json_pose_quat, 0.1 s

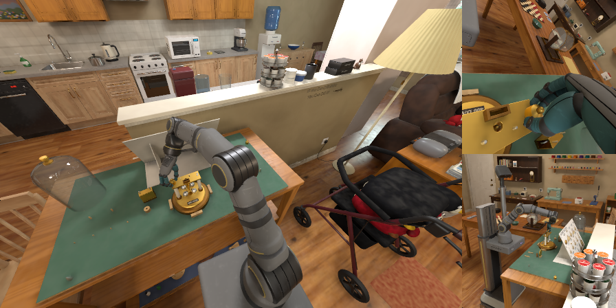R 449 205 164, -1 0 -100, -64 77 0, 17, tips 13 25 104, 20 54 105, 5 55 105. Base. Camera 17 129 659, 68 -27 -68, -37 -93 0
{"arm": {"position": [0.449, 0.205, 0.164], "rotation": [0.003, 0.340, -0.941, 0.000], "gripper": 0.017, "thumb": [0.013, 0.025, 0.104], "index": [0.020, 0.054, 0.105], "middle": [0.005, 0.055, 0.105]}, "base": [0.000, 0.000, 0.000]}

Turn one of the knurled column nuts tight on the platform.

{"arm": {"position": [0.448, 0.205, 0.164], "rotation": [0.003, 0.218, -0.976, 0.000], "gripper": 0.001, "thumb": [0.013, 0.032, 0.102], "index": [0.019, 0.051, 0.104], "middle": [0.005, 0.051, 0.103]}}
